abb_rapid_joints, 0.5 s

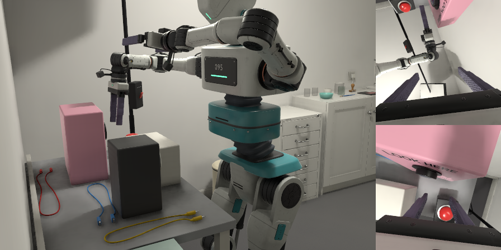R joints 94 80 -87 114 -90 90 -147, 416 -392 189, 14 1 -99, 1 -100 -1, 70. L joints 119 30 -97 120 10 -6 -86, 366 -172 503, 15 -99 -6, 97 13 21, 128. Torso joints 380. Base. Camera 890 1086 520, -47 -85 -23, -87 49 -3
T_ROB_R: MoveAbsJ [94.5,80.3,-87.2,114.1,-90.5,89.5,-146.5], vmax, fine, tool0;
T_ROB_R: g_MoveTo 70.5;
T_ROB_L: MoveAbsJ [119.2,30.4,-96.9,119.9,10.1,-5.6,-86.3], vmax, fine, tool0;
T_ROB_L: g_MoveTo 128.0;
Set_torso [380.3];
Set_base [0.0,0.0,0.0];

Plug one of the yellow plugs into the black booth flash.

T_ROB_R: MoveAbsJ [94.4,80.3,-87.2,114.0,-90.5,89.4,-146.5], vmax, fine, tool0;
T_ROB_L: MoveAbsJ [119.6,26.0,-100.0,119.4,24.9,-28.4,-84.7], vmax, fine, tool0;
